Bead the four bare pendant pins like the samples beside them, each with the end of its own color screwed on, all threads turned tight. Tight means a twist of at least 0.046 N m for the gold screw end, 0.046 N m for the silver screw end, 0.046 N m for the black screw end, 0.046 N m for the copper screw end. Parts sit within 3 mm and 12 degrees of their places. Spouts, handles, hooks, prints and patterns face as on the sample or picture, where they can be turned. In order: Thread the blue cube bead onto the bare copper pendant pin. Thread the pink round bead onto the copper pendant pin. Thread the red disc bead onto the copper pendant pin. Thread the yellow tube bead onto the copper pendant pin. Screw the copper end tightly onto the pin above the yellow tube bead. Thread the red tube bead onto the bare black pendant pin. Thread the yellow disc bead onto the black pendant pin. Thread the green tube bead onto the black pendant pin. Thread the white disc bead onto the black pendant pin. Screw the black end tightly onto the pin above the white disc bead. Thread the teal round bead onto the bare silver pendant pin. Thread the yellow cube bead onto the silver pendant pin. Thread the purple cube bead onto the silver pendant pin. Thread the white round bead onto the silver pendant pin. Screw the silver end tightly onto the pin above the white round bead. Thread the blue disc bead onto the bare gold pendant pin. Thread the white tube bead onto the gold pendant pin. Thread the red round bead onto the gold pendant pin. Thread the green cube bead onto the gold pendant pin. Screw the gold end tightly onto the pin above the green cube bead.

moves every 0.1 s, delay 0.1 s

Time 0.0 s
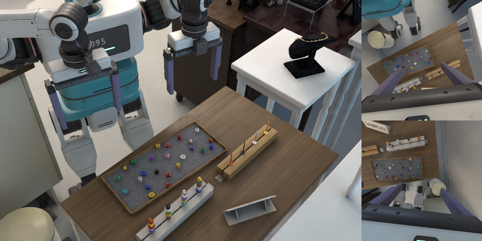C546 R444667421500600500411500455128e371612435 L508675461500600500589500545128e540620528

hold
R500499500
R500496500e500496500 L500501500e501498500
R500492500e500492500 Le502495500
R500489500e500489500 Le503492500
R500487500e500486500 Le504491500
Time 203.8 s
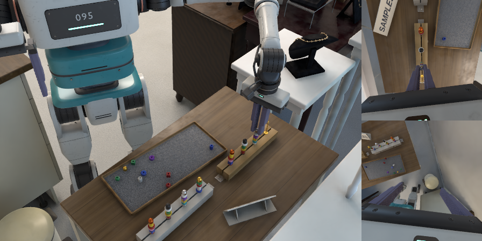C546 R405644412500600500405500470128e340593445 L558716454500600500435500576012e559638529

L500502500500552500500
L500502500501552500500e499497498
L500502500501552500500
L500502500500552500500
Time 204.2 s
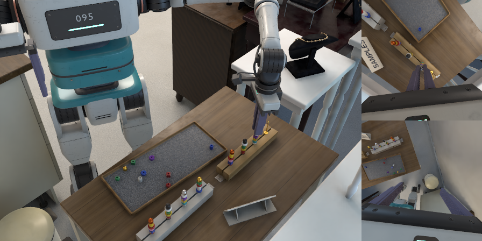C546 R405644412500600500405500470128e340594445 L558716454500600500508500600012e558638528

L500502500500552500500
L500502500500552500500
L500502500500551500500
L500502500500551500500e500498499
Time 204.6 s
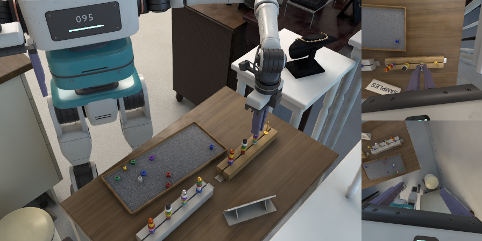C546 R405644412500600500405500470128e340594445 L558716454500600500577500564012e559639529

L500502500500548500500
L500502500500530500500
L500502500500510500500
L500502500500502500500
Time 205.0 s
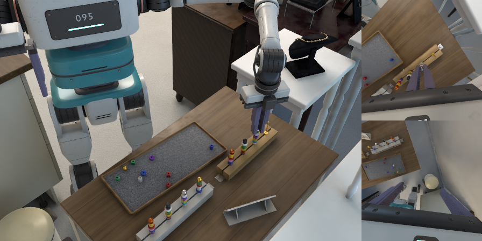C546 R405644412500600500405500470128e340594445 L558716454500600500597500523012e559638529

hold
hold
L500499500
L500497500
hold
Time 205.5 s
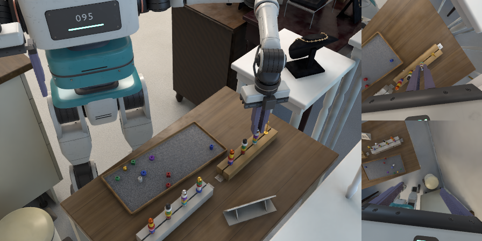C546 R405644412500600500405500470128e340594445 L558716454500600500597500522012e559638529

hold
L500498499500500500510
L500499499500496500507
L500500500500476500500
L500500500500456500500
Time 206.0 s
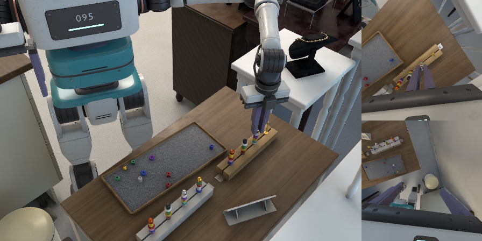C546 R405644412500600500405500470128e340594445 L558716454500600500595500530022e559638529

L500501501501448500500
L500501500500446500500e500498500
L500500500500446500500
L500500501500446500500
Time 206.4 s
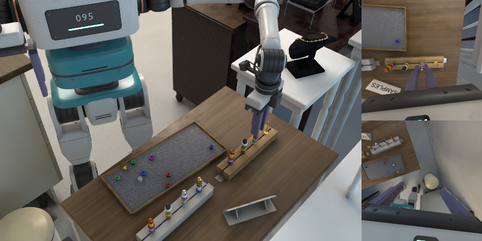C546 R405644412500600500405500470128e340593445 L558716454500600500545500589019e559638528

L500501501500446500500
L500500500500446500500e499496500
L500500500500446500500
L500499499500446500500
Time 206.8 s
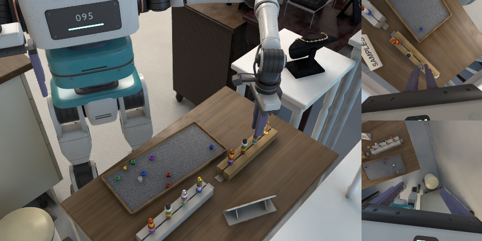C546 R405645412500600500405500470128e340594445 L559716454500600500465500594019e558638528

L499500500500446500500
L500500500500446500500
L500500500499446500500
L500500500499446500500e500497500
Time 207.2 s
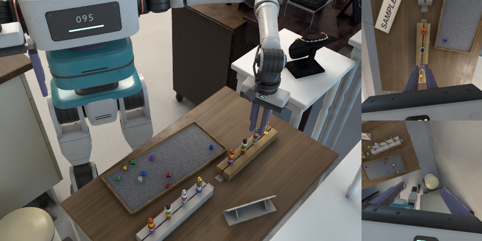C546 R405644412500600500405500470128e340594445 L558716454500600500407500537019e558638529

L500500500500446500500
L500500500500446500500
L500501500500446500500
L500500500500446500500
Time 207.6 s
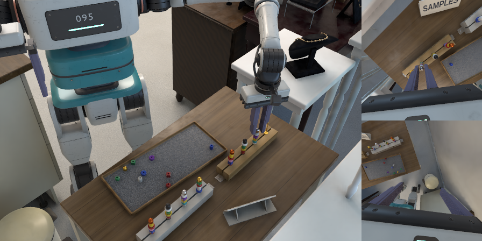C546 R405644412500600500405500470128e340594445 L558716454500600500410500456019e558638529

L500500500500446500500
L500500500500446500500e500498500
L500500500500446500500
L500500500500446500500
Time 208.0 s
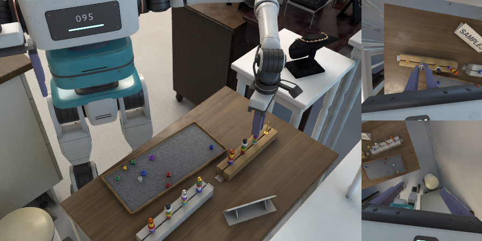C546 R405644412500600500405500470128e340593445 L558716454500600500472500404019e558637529

L500500500500446500500
L500500500500446500500e500498500
L500500500500446500500
L500500500500454500489
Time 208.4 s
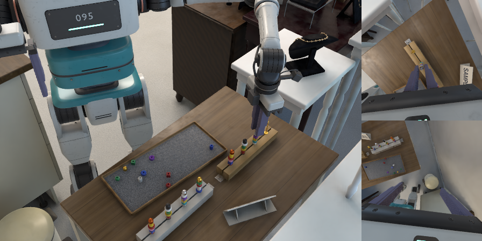C546 R405644412500600500405500470128e340593445 L558716454500600500553500415019e558637529

L500500500500492500500
L500500500500533500500e499497498
L500500500500551500500
L500500500500555500500
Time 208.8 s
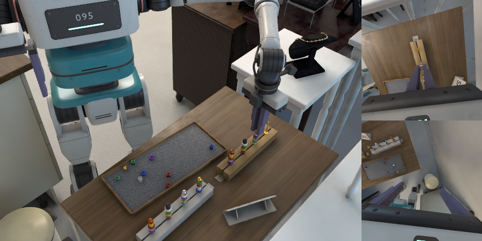C546 R405645412500600500405500470128e340594445 L558716454500600500547500412012e558637529

L500500500500554500496
L500500500500554500500
L500500500500554500500
L500500500500554500500e500498500
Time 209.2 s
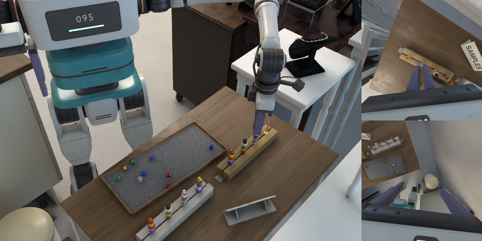C546 R405644412500600500405500470128e340594445 L558716454500600500465500406012e558638529

L500500499500554500500
L500500499500554500500
L500500499500554500500
L500500499500554500500
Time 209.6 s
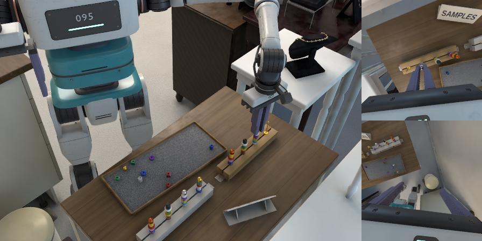C546 R405644412500600500405500470128e340594445 L558716454500600500407500462012e558638528

L500500499499554500500e500498501
L500500499499554500500
L500500499500554500500
L500500499500554500500
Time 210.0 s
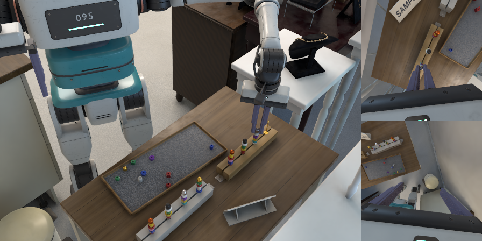C546 R405644412500600500405500470128e340594445 L558716454500600500410500543012e558638529

L500500499500554500500
L499500499500554500500
L499500500500554500500e500499501
L499500500500554501500
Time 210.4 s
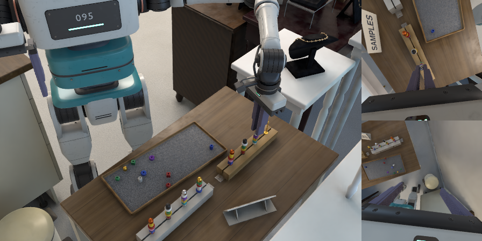C546 R405644412500600500405500470128e340593445 L559716454500600500471500596012e559638529

L499500500500554501500
L499500500500554500500
L499500500500554500500e500499500
L499500500500554500510
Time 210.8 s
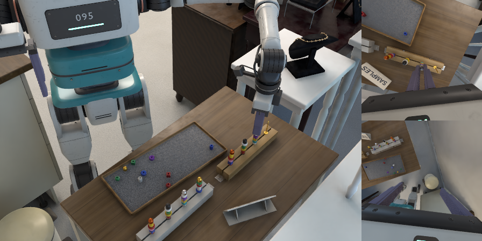C546 R405644412500600500405500470128e340593445 L559716454500600500552500586012e559639529

L500500500500554500507
L500500500500550500500
L500500500501531500500
L500500500501511500500
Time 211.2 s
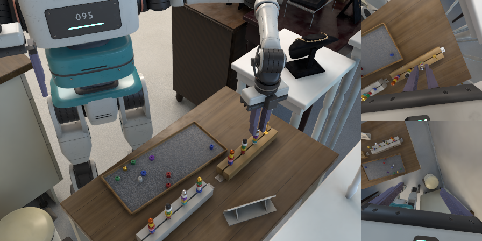C546 R405644412500600500405500470128e339593445 L558716454500600500596500527022e559639528

hold
hold
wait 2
L500500500500477500500e499495501
L500500500500453500500
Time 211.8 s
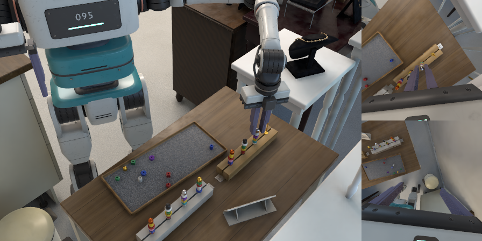C546 R405644412500600500405500470128e340594445 L558716454500600501596500527019e558638528

L500499500500446500500
L500500501500446500500
L500501501500446500500
L500500500500446500500
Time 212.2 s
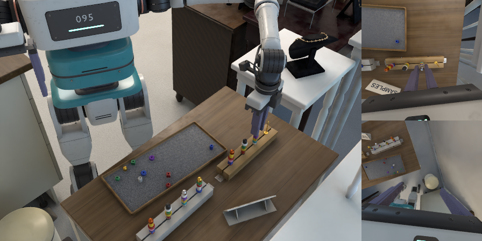C546 R405644412500600500405500470128e340594445 L558716454500600500545500589019e558639528

L500500500500446500500e500497500
L500500500500446500500
L500500499500446500500
L500501500500446500500
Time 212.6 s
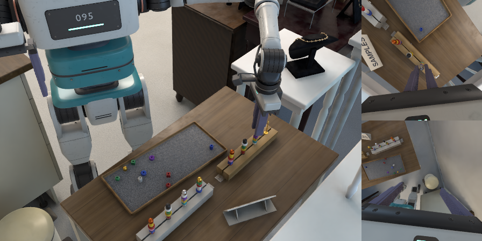C546 R405644412500600500405500470128e340593445 L558716454500600500465500594019e558638528

L500500500500446500500
L500500500500446500500e500498502
L500500500500446500500
L500500499500446500500
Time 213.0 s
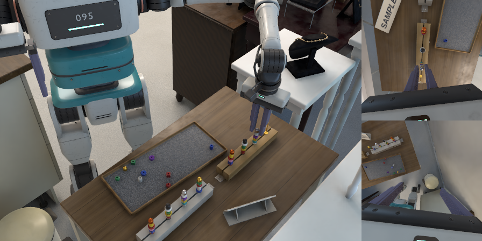C546 R405644412500600500405500470128e340593445 L558716454499600500407499537019e559638528

L500500500500446499500
L500499500500446499500e500498502
L500500500500446500500
L500500500500446500500
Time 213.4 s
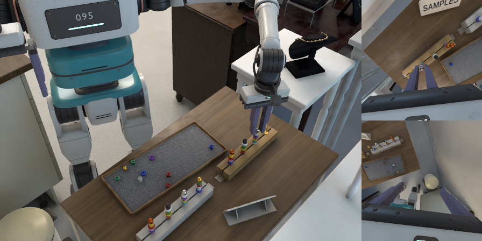C546 R405644412500600500405500470128e340593445 L558716454500600500410500456019e559638528

L500500500500446500500e499497500
L500500500500446500500
L500499500500446500500
L500500500500446500500
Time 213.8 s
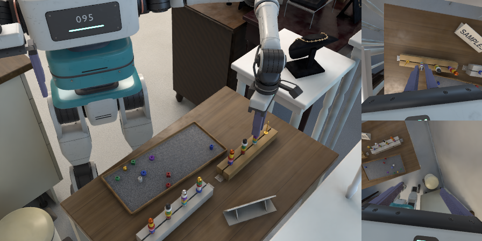C546 R405644412500600500405500470128e340594445 L558716454500600500472500404019e558637528

L500501501500446500500
L500500500500446500500
L500500500500446500500e500497500
L500500500500454500489
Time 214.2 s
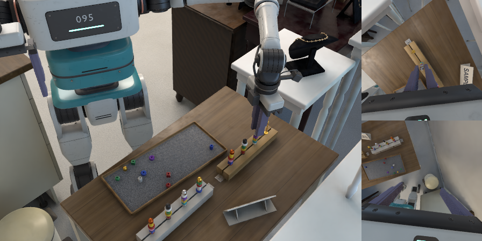C546 R405644412500600500405500470128e340594445 L558716454500600500553500415019e558637529

L500500500500493500500
L500501500500533500500
L500500500500551500500
L500500500500554500500e500499499
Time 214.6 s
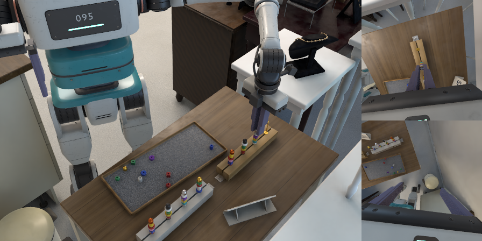C546 R405644412500600500405500470128e340594445 L558716454500600500546500411012e558638529

L500500500500554500496
L500500500500554500500
L500500500500554500500
L500500500500554500500
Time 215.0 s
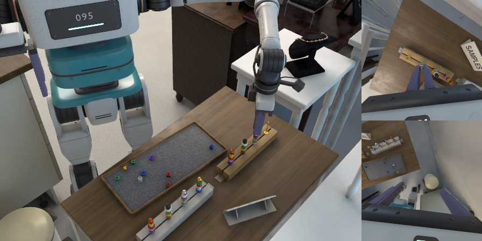C546 R405644412500600500405500470128e340593445 L558716454500600500466500406012e559638529

L500500499500554500500e500499501
L500500499500554500500
L500500499500554500500
L500500499500554500500e500500501
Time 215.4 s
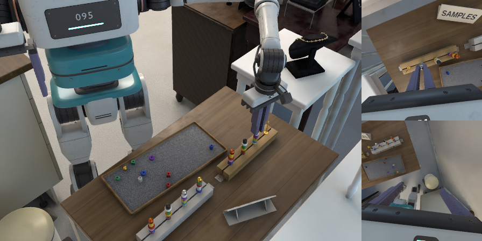C546 R405644412500600500405500470128e340593445 L558716454500600500407500462012e559638528

L500500499499554500500
L500500499500554500500
L500500499500554500500e499497499
L500500499500554500500
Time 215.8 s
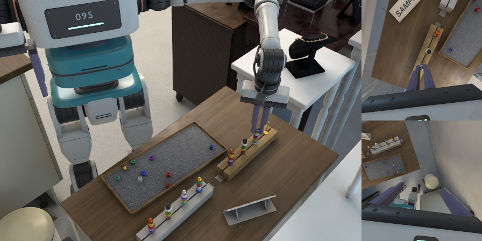C546 R405644412500600500405500470128e340594445 L558716454500600500410500543012e558638528

L500500499500554500500
L499500499500554501500
L499500500500554501500
L499500500500554500500
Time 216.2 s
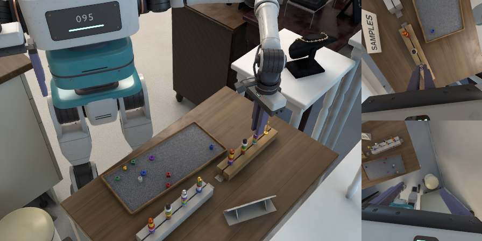C546 R405644412500600500405500470128e340594445 L559716454500600500471500596012e558638528

L499500500500554500500e500498500
L499500500500554500500
L499500500500554500500
L499500500500554501510
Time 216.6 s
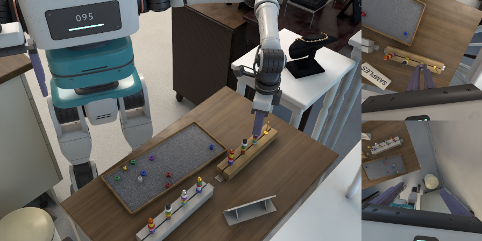C546 R405644412500600500405500470128e340594445 L559716454500600500551500586012e559638529

L500500500500554501507
L500500500500551500500e500499500
L500500500500531500500
L500500500500510500500
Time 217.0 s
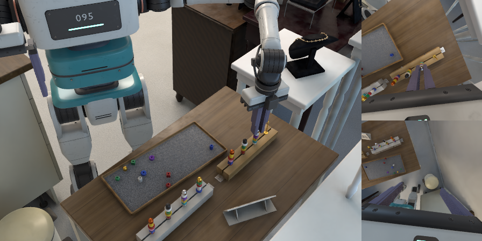C546 R405644412500600500405500470128e340593445 L558716454500600500597500526019e559638528

hold
hold
hold
hold
L500500500500477500500
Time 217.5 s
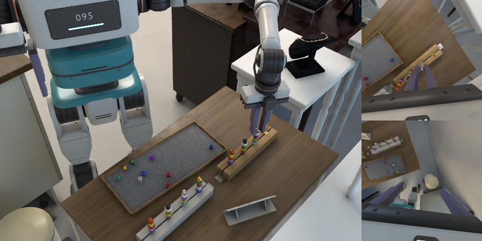C546 R405644412500600500405500470128e340593445 L558716454500600500597500523019e559638528

L500500500500454500500
L500500500500447500500
L500500500500446500500e499496499
L500500500500446500500
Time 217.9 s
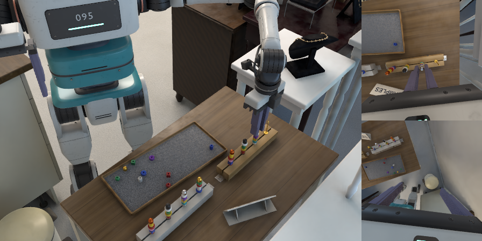C546 R405644412500600500405500470128e340594445 L558716454500600500555500584019e558638528

L500499499500446500500
L500500500500446500500
L500500500500446500500
L500500500500446500500
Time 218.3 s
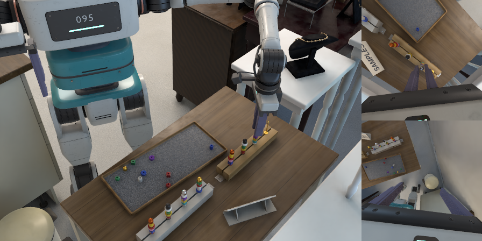C546 R405644412500600500405500470128e340594445 L558716454500600500475500597019e558638528

L500500500500446500500e500497499
L500500500500446500500
L500500500499446500500
L500501500500446500500
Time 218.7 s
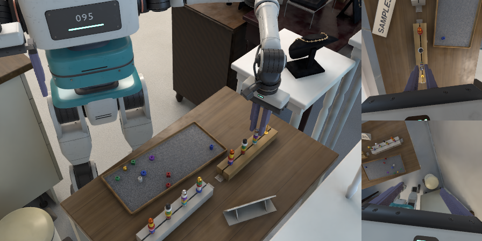C546 R405644412500600500405500470128e340594445 L558716454500600500411500546019e558638529

L500500500500446500500
L500500500500446500500e500498501
L500500500500446500500
L500500500500446500500
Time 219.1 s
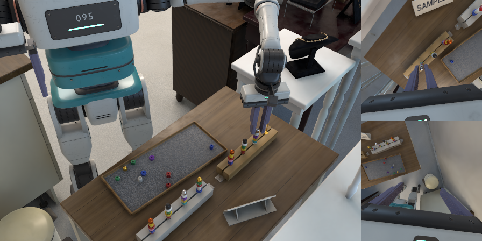C546 R405644412500600500405500470128e340593445 L558716454500600500406500466019e558638528

L500500500500446500500
L500500500500446500500e500498501
L500500500500446500500
L500500500500446500500
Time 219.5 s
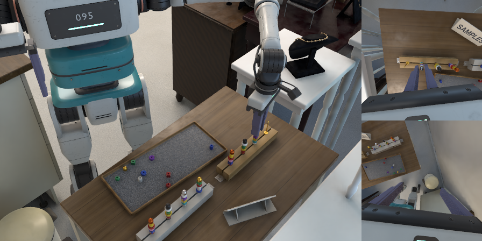C546 R405644412500600500405500470128e340593445 L558716454500600500462500407019e559637529

L500500500500446500500
L500500500500446500500e499496498
L500500500500446500500
L500499500500446500500
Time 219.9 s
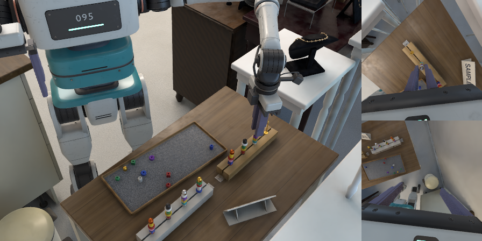C546 R405644412500600500405500470128e340594445 L558716454500600500543499410019e558637528

L500500501501454500489
L500500500501492500500
L500500500500533500500
L500500500500551500500
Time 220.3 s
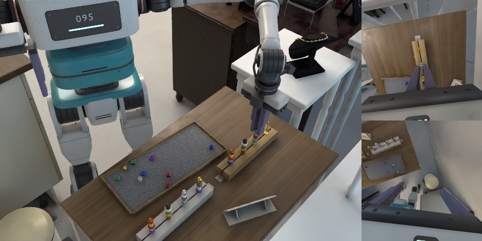C546 R405644412500600500405500470128e340594445 L558716454500600500555500417013e558637528

L500500500500554500500e500498501
L500500500500554500496
L500500500500554500500
L500500500500554500500
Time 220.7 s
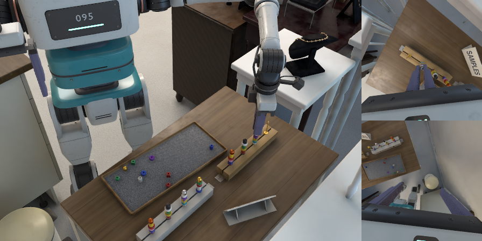C546 R405644412500600500405500470128e340594445 L558716454500600500476500403012e558637528

L500500500500554500500
L500500499500554500500e500499501
L500500499500554500500
L500500499500554500500
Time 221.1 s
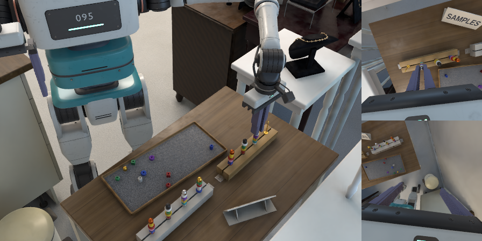C546 R405644412500600500405500470128e340593445 L558716454500600500412500453012e558638529

L500500499500554500500
L500500499500554500500e500499501
L500500499500554500500
L500500499500554501500
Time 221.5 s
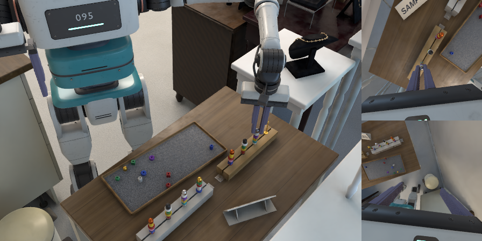C546 R405644412500600500405500470128e340593445 L558716454500600500406500534012e559638529

L500500499500554501500
L500500499500554500500e500499501
L499500499500554500500
L499500499500554500500
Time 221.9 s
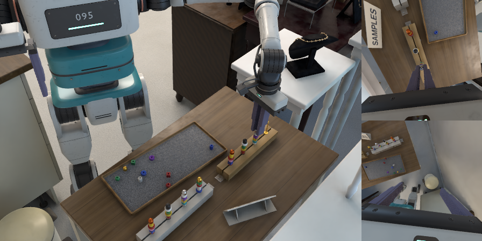C546 R405644412500600500405500470128e339593445 L559716454500600500461500592012e559638528

L499500500500554500500
L499500500500554500500e499497500
L499500500500554501500
L499500500500554501500
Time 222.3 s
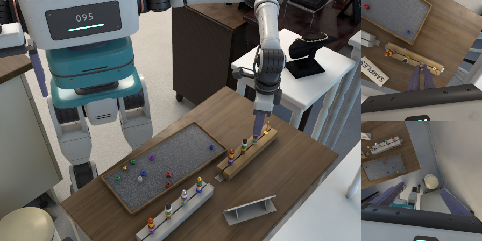C546 R405644412500600500405500470128e340594445 L559716454500600500542500591012e558638528

L499500500500554500510
L500500500500554500506
L500500500500551500500
L500500500500531500500
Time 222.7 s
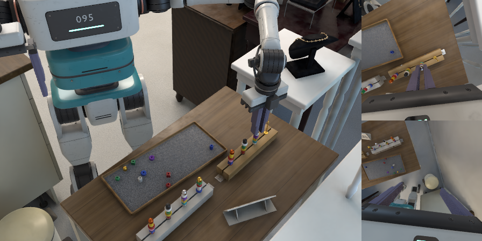C546 R405644412500600500405500470128e340594445 L558716454500600500595500532012e558639529

L500500500500510500500
hold
hold
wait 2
L500500500500477500500e500497499
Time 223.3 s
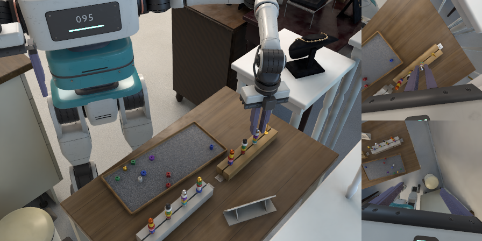C546 R405644412500600500405500470128e340594445 L558716454500600500597500523018e559639529

L500500500500454500500
L500501500500447500500
L500501500500446500500
L500500500500446500500e500498501
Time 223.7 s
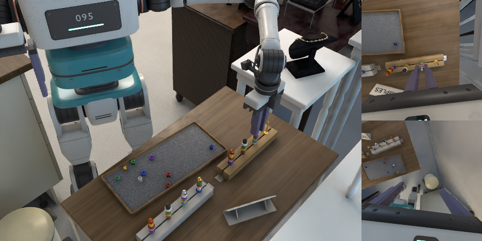C546 R405644412500600500405500470128e340594445 L558716454500600500555500584018e559639528

L500500500500446500500
L499500500500446500500
L500500500500446500500
L500500500499446500500e500498502
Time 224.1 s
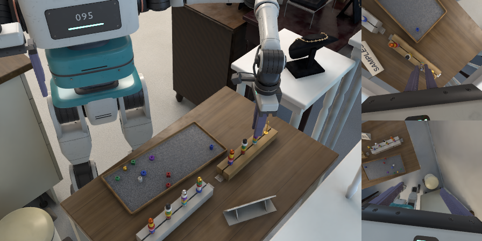C546 R405644412500600500405500470128e340593445 L558716454500600501475499597018e559639528

L500500500499446500500
L500499500500446500500
L500500500500446500500
L500500500500446500500e500499501
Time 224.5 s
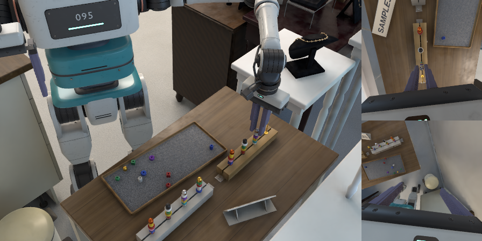C546 R405644412500600500405500470128e340593445 L558716454500600500411500546018e559638529

L500500500500446500500
L500500500500446500500
L500501500500446500500e499497500
L500500500500446500500
